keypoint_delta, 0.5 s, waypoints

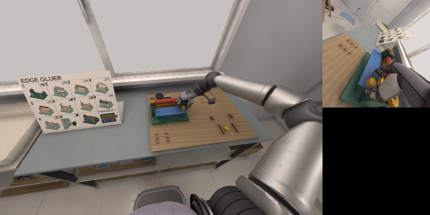R 124 445 394, -2 100 -2, -99 -1 13, 31, tips 13 18 104, 21 62 105, 4 61 105, -9 35 49. Base. Head -8 49. Camera 1330, 0 75 66, 100 0 0

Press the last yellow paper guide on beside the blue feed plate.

R503477499504501498496501501t500498500i499499500m501501501r500499506 B500500500
